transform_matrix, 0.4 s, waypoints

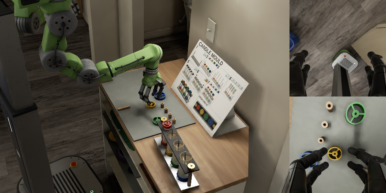R 451 -285 74, -1 -1 -100, -99 -16 1, 44, tips 19 -30 147, 18 30 147, -18 30 147, -18 -30 146. L 363 479 249, 0 0 -100, 61 -79 0, 126, tips 18 74 147, 18 -74 147, -18 -74 147, -18 74 147. Base. Camera -372 -1475 1200, 44 66 -61, 84 -55 0
right matrix: 0.163 -0.987 -0.011 0.451 -0.987 -0.163 -0.012 -0.285 0.010 0.013 -1.000 0.074; gripper: 0.044; thumb: 0.019 -0.030 0.147; index: 0.018 0.030 0.147; middle: -0.018 0.030 0.147; ring: -0.018 -0.030 0.146
left matrix: 0.791 0.612 -0.004 0.363 0.612 -0.791 -0.001 0.479 -0.004 -0.002 -1.000 0.249; gripper: 0.126; thumb: 0.018 0.074 0.147; index: 0.018 -0.074 0.147; middle: -0.018 -0.074 0.147; ring: -0.018 0.074 0.147
base: 0.000 0.000 0.000

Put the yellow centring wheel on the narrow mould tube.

right matrix: 0.174 -0.985 -0.002 0.458 -0.985 -0.174 -0.006 -0.271 0.005 0.002 -1.000 0.064; thumb: 0.019 -0.029 0.147; ring: -0.018 -0.031 0.146
base: 0.000 0.000 -0.001
